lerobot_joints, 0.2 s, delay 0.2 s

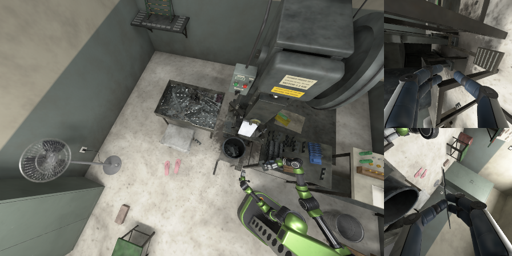R joints -52 67 47 34 -89 -105, 377 471 841, -76 57 -32, -56 -30 77, 0, tips 0 -9 143, 12 4 146, -12 4 145. L joints 79 -20 112 18 -82 -59, 276 521 406, 81 31 -50, -46 -19 -87, 20, tips 0 20 146, 12 -18 147, -12 -18 146. Torso joints 230. Base. Camera -38 898 2167, 21 27 -94, 61 -79 -9
{"right_j1.pos": -51.9, "right_j2.pos": 67.5, "right_j3.pos": 46.7, "right_j4.pos": 34.3, "right_j5.pos": -88.5, "right_j6.pos": -105.1, "right_grip.pos": 0, "right_thumb_x.pos": 0.0, "right_thumb_y.pos": -8.5, "right_thumb_z.pos": 143.5, "right_index_x.pos": 11.5, "right_index_y.pos": 4.0, "right_index_z.pos": 145.7, "right_middle_x.pos": -11.5, "right_middle_y.pos": 4.3, "right_middle_z.pos": 145.3, "left_j1.pos": 79.2, "left_j2.pos": -20.3, "left_j3.pos": 112.0, "left_j4.pos": 17.5, "left_j5.pos": -81.5, "left_j6.pos": -58.8, "left_grip.pos": 16, "left_thumb_x.pos": 0.0, "left_thumb_y.pos": 19.6, "left_thumb_z.pos": 145.9, "left_index_x.pos": 11.5, "left_index_y.pos": -17.6, "left_index_z.pos": 146.7, "left_middle_x.pos": -11.5, "left_middle_y.pos": -18.0, "left_middle_z.pos": 146.4, "t1.pos": 230.2, "forward.pos": 0.0, "left.pos": 0.0, "turn_left.pos": 0.0}

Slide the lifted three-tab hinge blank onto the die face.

{"right_j1.pos": -51.9, "right_j2.pos": 67.4, "right_j3.pos": 46.7, "right_j4.pos": 34.3, "right_j5.pos": -88.5, "right_j6.pos": -105.1, "right_grip.pos": 0, "right_thumb_x.pos": 0.0, "right_thumb_y.pos": 13.6, "right_thumb_z.pos": 131.4, "right_index_x.pos": 11.5, "right_index_y.pos": -18.0, "right_index_z.pos": 132.8, "right_middle_x.pos": -11.5, "right_middle_y.pos": -16.6, "right_middle_z.pos": 133.4, "left_j1.pos": 93.9, "left_j2.pos": -18.6, "left_j3.pos": 115.1, "left_j4.pos": 42.4, "left_j5.pos": -89.4, "left_j6.pos": -84.1, "left_grip.pos": 16, "left_thumb_x.pos": 0.0, "left_thumb_y.pos": 19.3, "left_thumb_z.pos": 146.0, "left_index_x.pos": 11.5, "left_index_y.pos": -18.4, "left_index_z.pos": 146.1, "left_middle_x.pos": -11.5, "left_middle_y.pos": -18.4, "left_middle_z.pos": 147.1, "t1.pos": 230.2, "forward.pos": 0.0, "left.pos": 0.0, "turn_left.pos": 0.0}
